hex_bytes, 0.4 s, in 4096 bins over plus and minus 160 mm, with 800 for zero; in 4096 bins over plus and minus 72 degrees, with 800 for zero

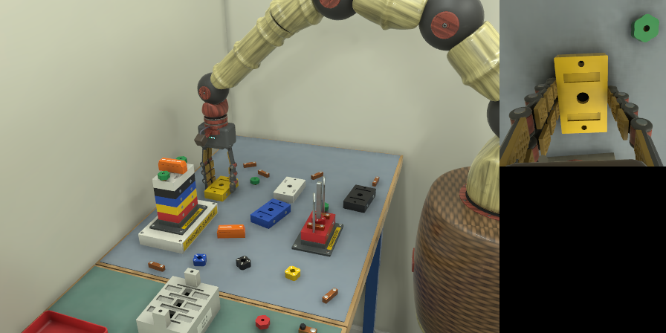R -114 677 1249, 0 100 -1, 91 0 -42, 57. Camera 705, -2 45 89, 100 5 0

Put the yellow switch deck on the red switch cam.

78795C5F0805806800A3E
